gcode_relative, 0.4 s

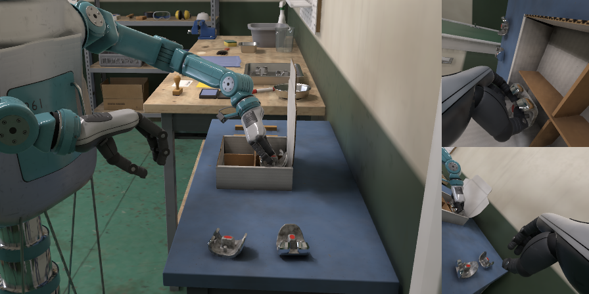R 440 -143 1102, 37 44 -82, 53 63 57, 19, tips 15 30 125, 21 64 126, 4 64 125. L 516 347 935, 55 16 -82, -28 96 -1, 4, tips 18 -33 107, 18 -58 109, 7 -45 63. Base. Camera 815 -790 1400, -34 88 -34, 93 36 -1

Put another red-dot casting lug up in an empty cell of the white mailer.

T1 G91 G1 X0.0 Y0.0 Z0.0 A0.0 B0.0 C0.0 S18.4
T2 G91 G1 X0.0 Y0.7 Z-29.7 A0.0 B0.0 C0.0 S0.0
